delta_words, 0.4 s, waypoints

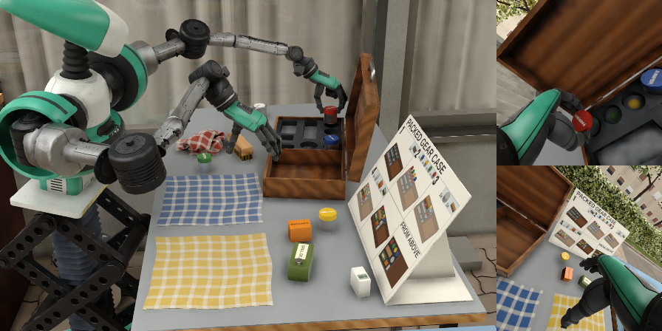R -8 658 1346, 0 100 0, 98 0 -20, 96, tips 15 -12 123, 21 106 124, 4 106 125, -13 107 122, -28 104 102. L 250 772 1879, 10 100 -1, -99 10 13, 37, tips 15 -20 124, 24 -72 125, 6 -71 125, -10 -42 56, -22 -42 51. Base. Camera 1702, -1 46 89, 100 3 0

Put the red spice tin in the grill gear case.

R right 0 L right 4 down 8 close 15t501483497i499508498m500507498r500499500l501501501 B500500500
